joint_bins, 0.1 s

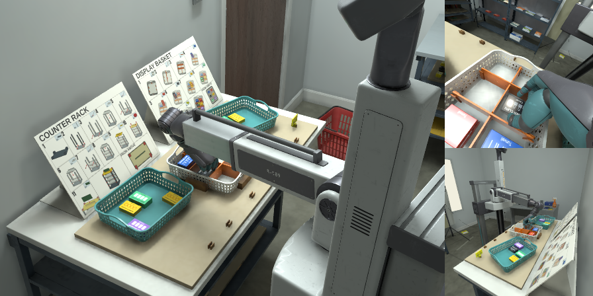R joints 5 81 192 -25 -104 167, 648 -160 64, 21 -29 -93, -96 -24 -14, 20, tips 14 19 122, 15 75 123, 7 34 77, -8 29 71, -18 31 62. Torso joints 704. Base. Camera -341 934 1139, 53 -63 -56, -76 -65 1

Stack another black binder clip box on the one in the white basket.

128 129 128 128 127 128 58 128 128 128 128 128 128 128 128 130 128 128 129 128 129 129 128 128 128 128
